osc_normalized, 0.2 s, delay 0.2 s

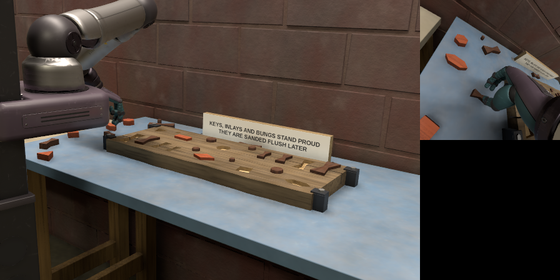R 452 422 61, 0 0 -100, 99 -16 0, 20, tips 15 29 124, 24 64 126, 6 65 125, -10 40 66, -22 39 60. Base. Camera -400 -976 444, 67 69 -27, 72 -69 3

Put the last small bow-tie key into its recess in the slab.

[0.000, 0.000, -0.009, 0.000, 0.000, 0.000, 0.58, 0.000, 0.000, 0.000, 0.000, 0.000, 0.000, 0.000, 0.000, 0.000, 0.000, 0.000, 0.000, 0.000, 0.000, 0.000, 0.000, 0.000, 0.000]
